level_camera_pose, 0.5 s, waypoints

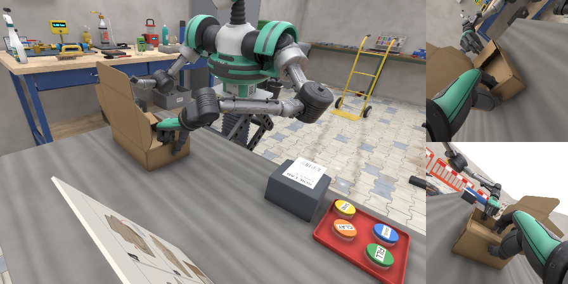R -258 327 734, 42 76 -49, 48 -65 -59, 37, tips 15 17 125, 24 70 125, 6 68 126, -10 40 66, -22 39 60. L -99 365 580, -18 98 -1, 70 13 -71, 4, tips 14 -38 124, 23 -57 125, 6 -57 125, -10 -42 56, -22 -42 51. Base. Camera 409, 3 49 87, 100 -7 0
R436582434542576451548435441037t500500500i500500500m500500500r500500500l500500500 L475591395482598499570513429004t500500500i500500500m500500500r500500500l500500500 B500500500

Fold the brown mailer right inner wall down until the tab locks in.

R436585433530590469561457433021t500512498i500496499m500496498r500501496l501501496 L475593395482598500570512429000t503480492i498510496m499509496r500501501l501501501
